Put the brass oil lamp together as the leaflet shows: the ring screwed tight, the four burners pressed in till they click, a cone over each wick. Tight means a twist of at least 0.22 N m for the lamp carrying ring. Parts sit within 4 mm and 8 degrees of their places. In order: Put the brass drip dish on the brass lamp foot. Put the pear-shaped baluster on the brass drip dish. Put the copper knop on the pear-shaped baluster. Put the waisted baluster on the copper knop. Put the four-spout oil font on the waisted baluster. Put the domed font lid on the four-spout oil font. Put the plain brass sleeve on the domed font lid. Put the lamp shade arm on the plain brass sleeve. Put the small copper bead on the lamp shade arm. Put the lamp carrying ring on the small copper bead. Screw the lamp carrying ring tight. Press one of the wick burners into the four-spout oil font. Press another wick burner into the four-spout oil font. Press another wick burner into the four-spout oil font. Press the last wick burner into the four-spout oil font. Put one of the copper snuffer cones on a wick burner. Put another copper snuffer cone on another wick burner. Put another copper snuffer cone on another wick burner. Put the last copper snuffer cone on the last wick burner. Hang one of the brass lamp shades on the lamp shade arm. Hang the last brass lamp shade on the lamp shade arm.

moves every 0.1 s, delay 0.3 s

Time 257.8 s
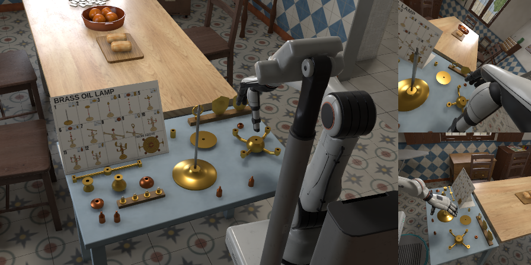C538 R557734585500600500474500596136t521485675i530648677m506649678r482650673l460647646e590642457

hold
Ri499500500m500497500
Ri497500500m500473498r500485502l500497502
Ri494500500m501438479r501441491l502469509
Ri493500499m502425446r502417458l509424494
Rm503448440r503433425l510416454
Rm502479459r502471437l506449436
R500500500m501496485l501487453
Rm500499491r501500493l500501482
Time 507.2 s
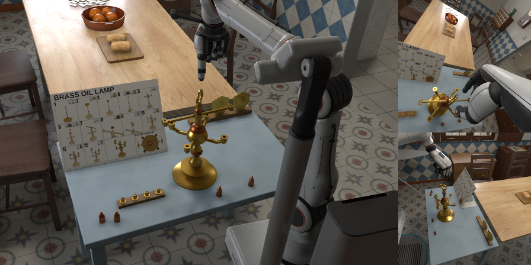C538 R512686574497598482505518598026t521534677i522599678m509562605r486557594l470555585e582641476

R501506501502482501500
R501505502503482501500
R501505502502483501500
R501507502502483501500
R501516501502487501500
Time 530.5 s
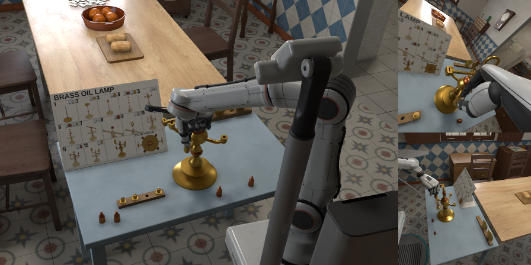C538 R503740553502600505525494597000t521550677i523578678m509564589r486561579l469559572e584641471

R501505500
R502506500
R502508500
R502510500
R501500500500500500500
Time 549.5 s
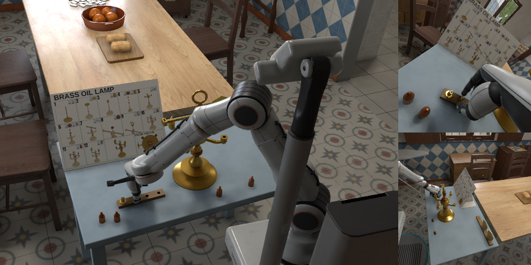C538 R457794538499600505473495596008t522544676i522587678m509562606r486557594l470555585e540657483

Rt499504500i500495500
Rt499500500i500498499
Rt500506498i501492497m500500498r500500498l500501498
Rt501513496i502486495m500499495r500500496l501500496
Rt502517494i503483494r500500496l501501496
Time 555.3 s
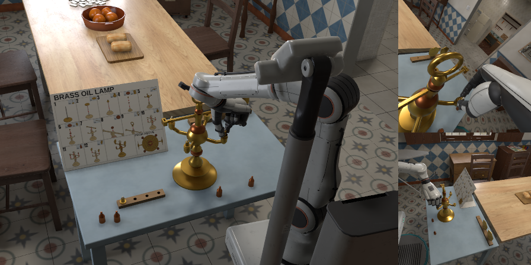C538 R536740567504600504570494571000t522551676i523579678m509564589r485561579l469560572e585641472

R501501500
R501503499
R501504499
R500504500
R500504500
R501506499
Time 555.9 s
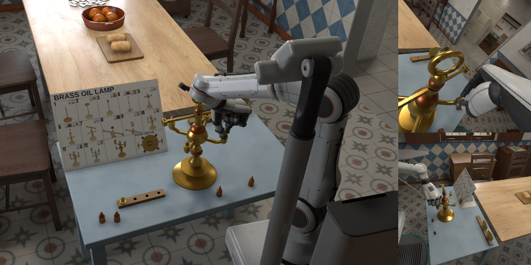C538 R536741567504600504570494571000t522551676i523579678m509564589r485561579l469560572e585641472

R501508499
R501509499
R501499500
Rt501516495
hold
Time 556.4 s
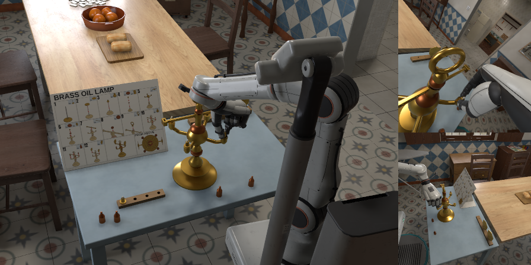C538 R536742567503600505570494571000t522551676i523579678m509564589r485561579l469560572e584641472

hold
hold
hold
R501497499
R501496499
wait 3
Rt500508498i501491497
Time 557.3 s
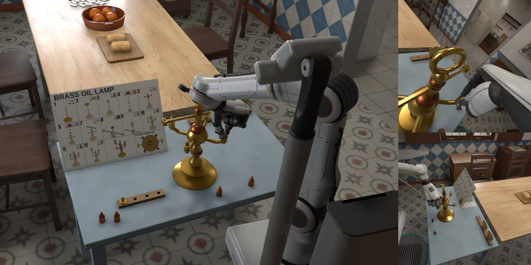C538 R536742567504600504570494571000t522551676i523579678m509564589r485561579l469560572e584641472

R501496499t500501500i500499500
R501495499t500499500i500501500
R501494499t500499500i500501500
R500487499t500498499i500502499
R498479498t500497499i500502499
R490472494499500499500t500492500i499510500m500497504r500498505l501498504
R480473489t500488500i499514500m500499505l500498504
R467478483498502498500t500491501i499511500m500499511r501496506l501497508
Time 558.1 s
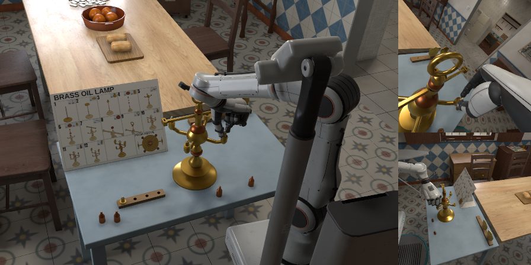C538 R536739567503600505570494571003t522549676i523581678m509564589r485561579l469560572e585641471

R458485477497505497500t499496500m500501507r500499508l500499505
R454493474496508496500m500500504r500499506l500501504
R454499472495509496500m499500503r500501505l501500502
R454504472495510497500r500500503l501500502
R454508474495510497500m500500503r500500503
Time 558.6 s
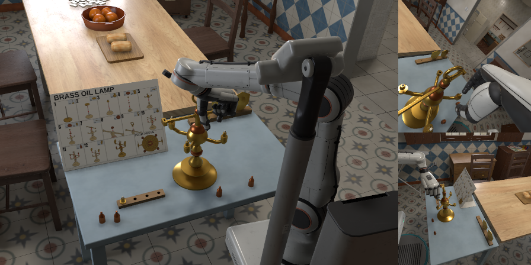C538 R522726560506600503572494569021t522537677i522596678m509562599r486557587l469556580e580641474

R454513477495508497500m500500503l500499502
R454517478495507498500m500500503
R454522481496506499500m500500503
R456526484497504500500l501499501
R459530487497503500500
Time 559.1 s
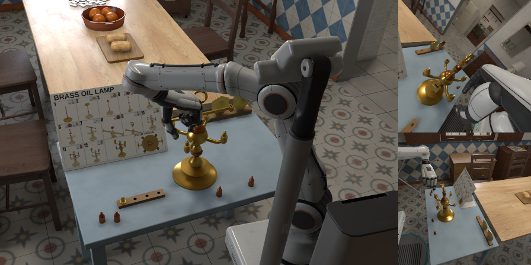C538 R496728546513599494583493555021t521537676i522596678m509562603r486557594l469557583e555648484

R461532490
R461536492
R464538494
R465540496
R465540497499499502500
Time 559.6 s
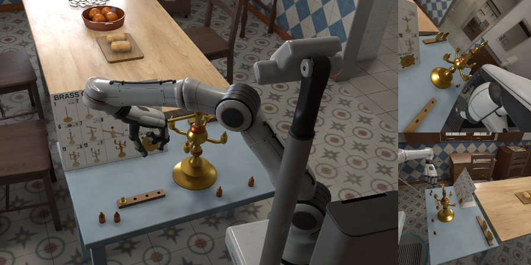C538 R471742538515598488587493549021t521537676i522596678m509562606r486557594l470555585e531664489

R466539497500498502500
R467540497
R475539496500499502500
R484537497
R493527497
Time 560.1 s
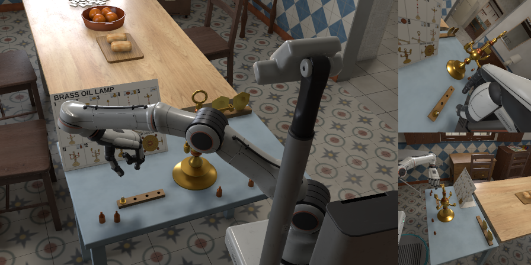C538 R451763536515598488586493550021t521537676i522596678m509562606r486557594l470555585e513687492

R498517498
R500507499
R501502500
hold
hold
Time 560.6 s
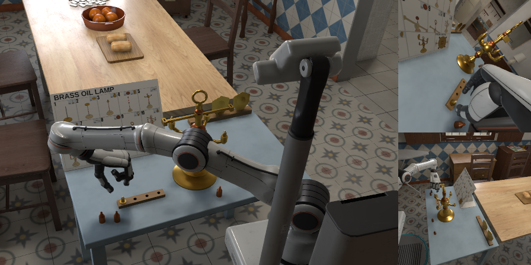C538 R443780535514598488586494551021t521537676i522596678m509562606r486557594l470555585e506702492

hold
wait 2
R502499499
hold
hold
R505510499
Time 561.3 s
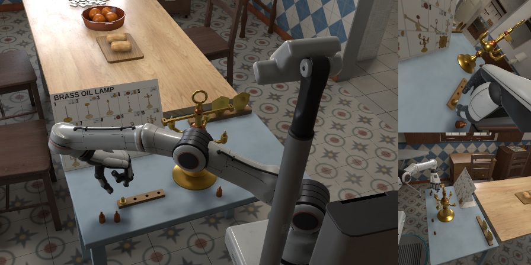C538 R443781535514598488586495551021t521537676i522596678m509562606r486557594l470555585e506702492

R509521498500499500500
R509525498
R507522497
R505517498
R503510498
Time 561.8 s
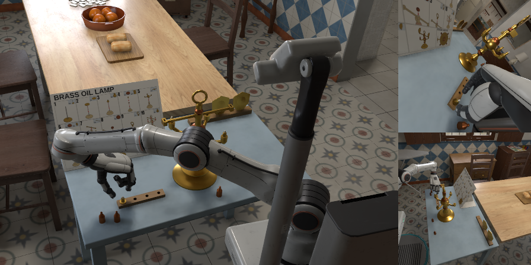C538 R445787534514598488585494552021t521537676i522596678m509562606r486557594l470555585e507701492

R502504499
hold
hold
hold
hold
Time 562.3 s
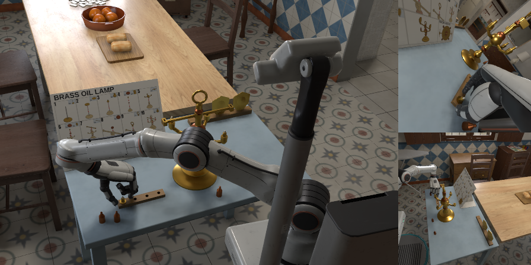C538 R447794534514598488585494552021t521537676i522596678m509562606r486557594l470555585e507701492

Rt500504500i499496500
R500498500
Ri500495500
R501499500t500503500i500495500
Ri500495500
Rt500503500i500495500
Rt500503500i501494500
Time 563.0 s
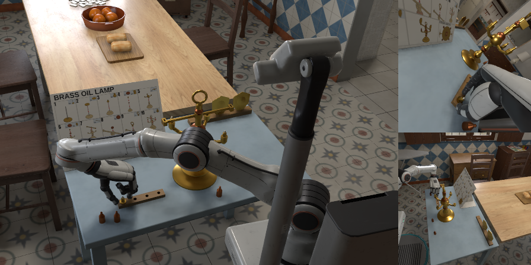C538 R446794534514598488585494552014t521541676i522592678m509562606r486557594l470555585e507701492

Rt500503500i501494500
Rt500503500i501494500
Rt500503500i501494500
Rt500503501i501494500
Rt500503501i500499500
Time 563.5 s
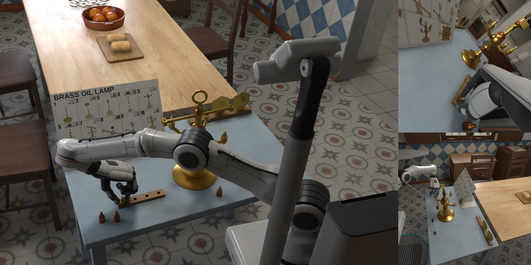C538 R447794534514598488585494552005t522546676i523583678m509562606r486557594l470555585e507701492

Rt500505500
Rt500504499i501493498m500500499r500500499
Rt500509497i502485496m500500496r500501496l500501497
Rt501515495i503479493m500499495r500500496l501501496
Rt501517494m500500495r500500496l501501496
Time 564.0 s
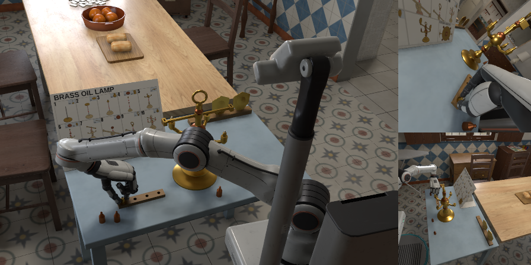C538 R446794534514598488585494552001t522549677i523581679m509562606r486557594l470555585e507701492

R501498499m500500495r500500496l501501496
R501493499m500500495r500500496
R501487499m500500496r500501496l501501497
R501482500m500500496r500501496l500501497
R501479500m500500496r500501496l500501497
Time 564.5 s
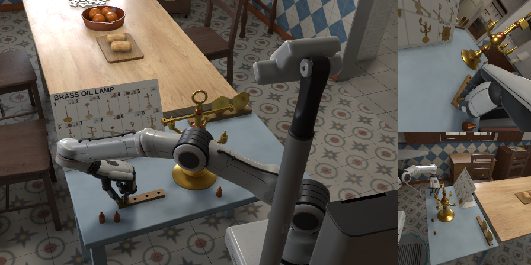C538 R447794534514598488585494552000t521550676i523578679m509562598r486557588l470557579e507701492

R501481500t502517495m500500496r499501496l500501497
R501485499
R502493499m500501497r499502498l500501498
R501497500
Rm500502498r500502498
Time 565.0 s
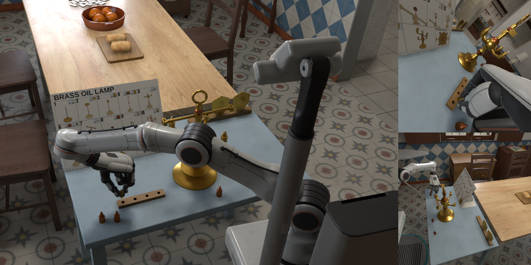C538 R446784534513598488585495552000t521550676i523578679m509562592r486559582l470558574e508697492

hold
R502498499
R505489500
R510478501
R519468502
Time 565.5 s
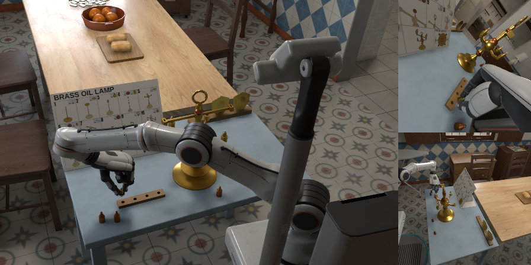C538 R446783534514598488585494552000t521549677i523578679m509564589r486561580l469559572e508697492

R528462502
R533457503500499500500
R534456503
R534457503
R534456504500499498500
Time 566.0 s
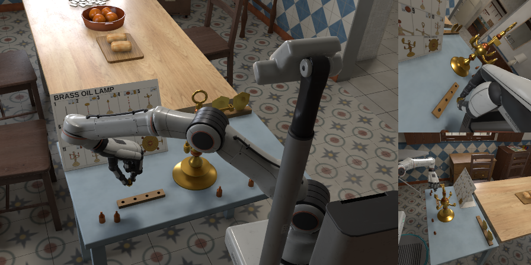C538 R455769535513598488585495552000t521549677i523578679m509564589r486561579l469559572e515683491

R535456504
R535456504
R535459506
R535460509501500498500
R537462512
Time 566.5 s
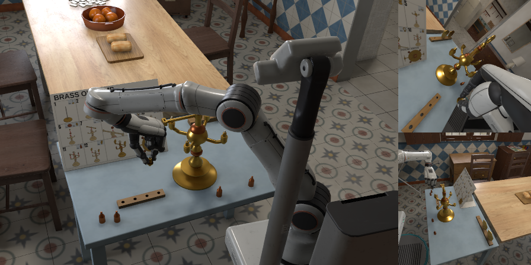C538 R474745536512599488584496553000t521550676i523577679m509564589r486561579l469559572e534662488

R538463515500501498500
R538466519
R538469522500502498500
R539472525500503498500
R539475528500503499500
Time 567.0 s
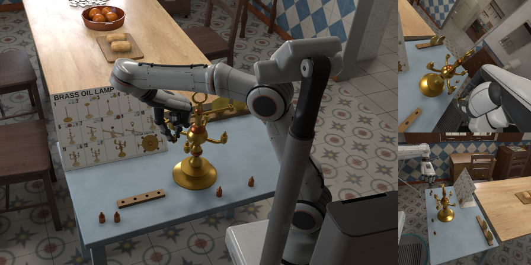C538 R493724542512599488585495553000t521550676i523577679m509564589r486561579l469559572e552650485

R538479531501503499500
R539481533501504498500
R539483537501504498500
R537487538501504499500
R535491541501504499500
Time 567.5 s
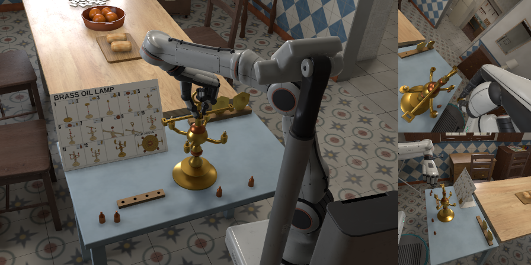C538 R514711556512599488587495548000t521550676i523577679m509564589r486561579l469559572e564646484

R533495543501503499500
R526503546501502499500
R517511546
R502523543501499499500
R488532535501496500500
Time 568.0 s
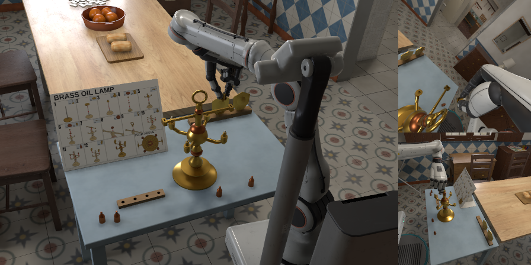C538 R534706577512598486590495542000t521550676i523577679m509564589r486561579l469559572e568646490

R477537527502495500500
R472537519502494500500t503517494
R473535511502495501500
R478531507502496501500
R486523504502497501500
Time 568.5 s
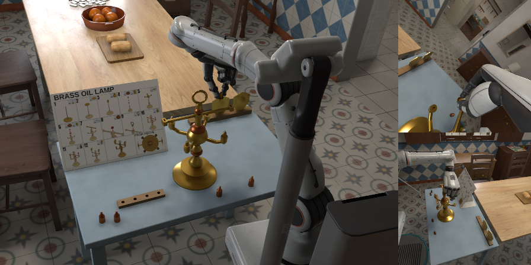C538 R530721597513598486588494546000t521550676i523577679m509564589r486561579l469559572e560653504

R494515501
R500507499
hold
hold
hold
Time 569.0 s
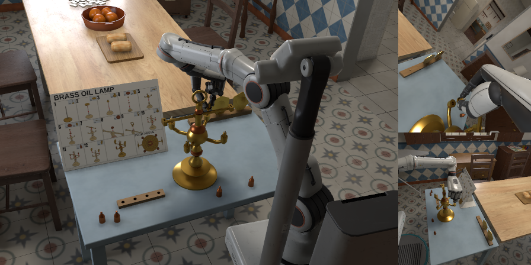C538 R522734600514598488586494551000t521550676i523577679m509564589r486561579l469559572e553658508

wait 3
R500500500
R500501500
R500502500
R500503500
R500503500
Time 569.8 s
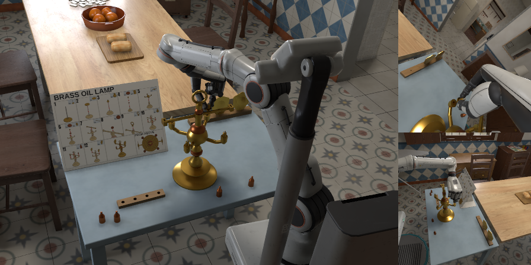C538 R522735600514598489586494551000t521550676i523577679m509564589r486561579l469559572e553658508

R500503500
R500502499
R500502499
R501503499
R502504500
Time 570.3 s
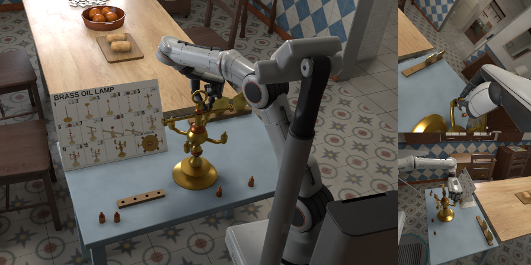C538 R521737601514598489586494551000t521550676i523577679m509564589r486561579l469559572e553659509

R502503500
R501502500
R501502499
R501499499
hold
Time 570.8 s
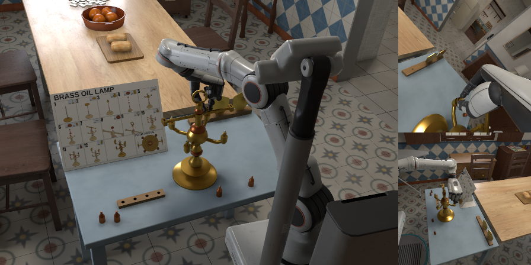C538 R521739601514598489586494551000t521550676i523577679m509564589r486561579l469559572e552659509

hold
hold
hold
hold
hold
R502498499
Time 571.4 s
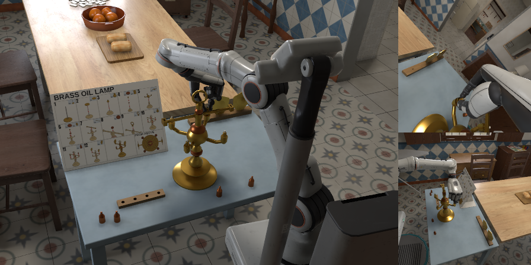C538 R521739601514598489586494551000t521550676i523577679m509564589r486561579l469559572e552659509

R503497498
R503499498
R502501499
R501503500
R501503499
hold
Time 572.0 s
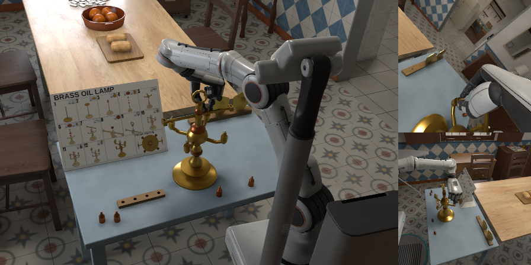C538 R521739600514598489586494551000t521550676i523577679m509564589r486561579l469559572e553659509

hold
hold
hold
R501500500
R501502500
R502504500
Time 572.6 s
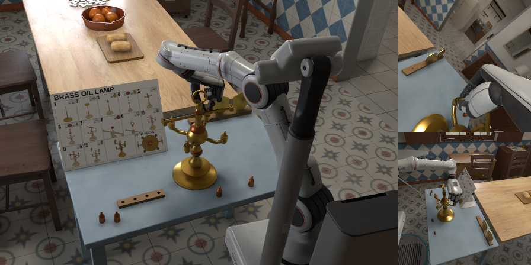C538 R521740600514598489586494551000t521550676i523577679m509564589r486561579l469559572e553659509

R502504499
R501504499
R501506499
R502508499
R502509499
